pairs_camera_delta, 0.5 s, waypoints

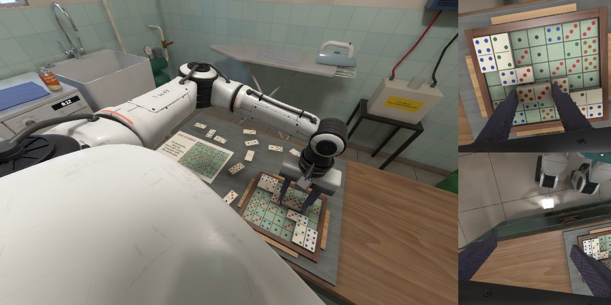R 314 220 148, 0 69 72, -66 -54 52, 128. L 197 150 518, 0 70 72, -88 -35 34, 58. Base. Head 49 46. Camera 530, 0 -69 -72

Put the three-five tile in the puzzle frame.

R: position x=+0 y=+0 z=+0 | L: position x=-3 y=+8 z=+5 rotation rx=+2.3 ry=-2.9 rz=+2.9 grip=-4 | base forward=+0 left=+0 turn_left=+0.0 | head pan=-0.1 tilt=+0.0
